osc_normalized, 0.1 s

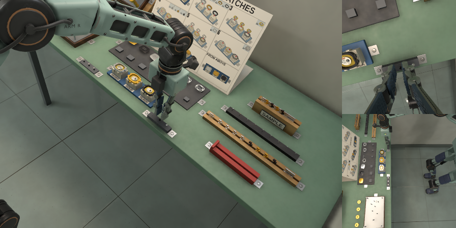R 651 -137 875, -5 0 -100, 0 -100 0, 15. Base. Camera 177 -503 1616, 51 36 -78, 67 -73 11

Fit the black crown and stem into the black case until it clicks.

[0.000, 0.000, 0.000, 0.000, 0.000, 0.000, 0.78, 0.000, 0.000, 0.000]
